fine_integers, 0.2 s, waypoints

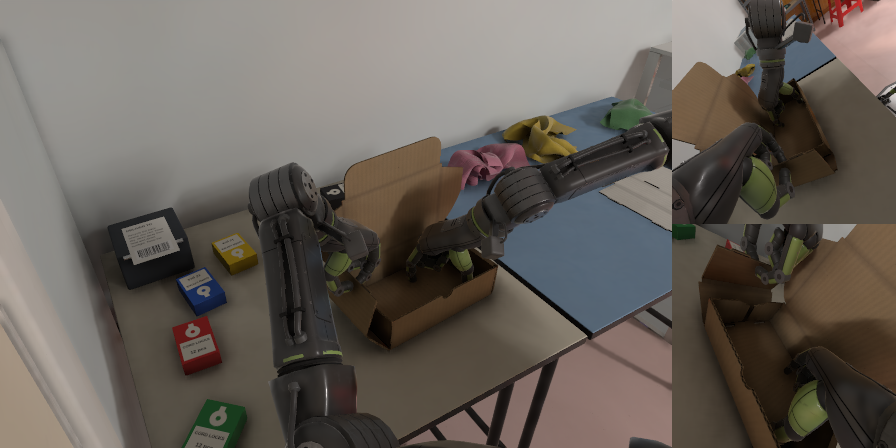R 535 16 16, 1 0 -100, 85 52 1, 53, tips 13 -1 124, 15 89 125, 6 44 72, -10 40 65, -22 39 59. L 539 183 91, 0 4 -100, -18 98 4, 0, tips 17 -35 106, 19 -53 108, 6 -45 63, -10 -43 56, -22 -42 51. Base. Camera 70 495 616, 69 -42 -59, -54 -84 -3
53494,1572,1636,15251,27315,90,5252,1322,-90,12403,1466,8923,12537,635,4401,7250,-974,4007,6485,-2163,3923,5863,53875,18275,9098,-2829,31269,652,0,1693,-3453,10598,1886,-5318,10821,620,-4471,6286,-984,-4325,5573,-2167,-4191,5116,0,0,0

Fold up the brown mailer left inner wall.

53210,1278,-223,15250,27289,30,4878,1513,310,12478,1557,8982,12581,637,4402,7217,-981,4055,6443,-2127,3928,5828,53956,19483,8963,-2807,31189,1,342,1694,-3069,10602,1838,-5848,10826,615,-4443,6354,-999,-4267,5584,-2090,-4146,5117,5,-9,0
